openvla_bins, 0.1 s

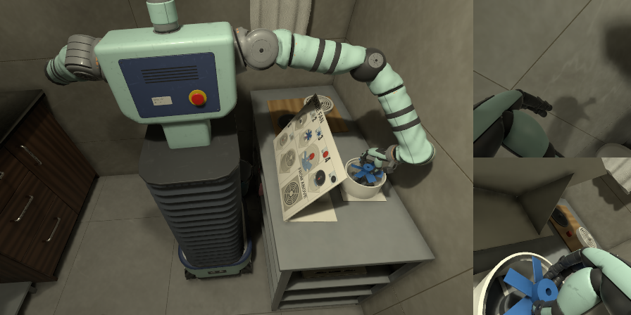R 483 37 884, 4 67 74, -34 -69 64, 28, tips 13 20 104, 20 60 105, 5 61 105. L -373 -391 1107, 4 67 74, 9 74 -67, 81, tips 13 10 103, 18 -89 104, 3 -89 105. Base. Camera 817, -4 -67 -74

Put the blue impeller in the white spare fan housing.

128 129 130 128 131 131 41 128 128 128 128 128 128 128 128 128 128 128 128 128 128 128 255 128 128 128 128 128 128 128 128 128 128 128 128
